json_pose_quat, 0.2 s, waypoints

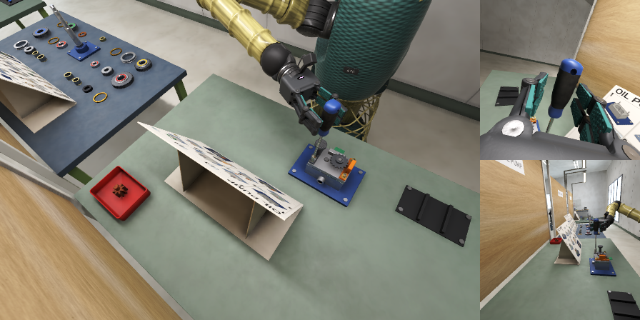R 723 -23 256, 62 78 -6, 78 -62 1, 54. Base. Camera 1121 -18 674, -44 -29 -85, -43 90 -8
{"arm": {"position": [0.723, -0.023, 0.256], "rotation": [0.293, -0.655, -0.320, -0.619], "gripper": 0.054}, "base": [0.000, 0.000, 0.000]}

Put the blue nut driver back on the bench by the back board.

{"arm": {"position": [0.723, -0.023, 0.257], "rotation": [0.296, -0.649, -0.319, -0.625]}}
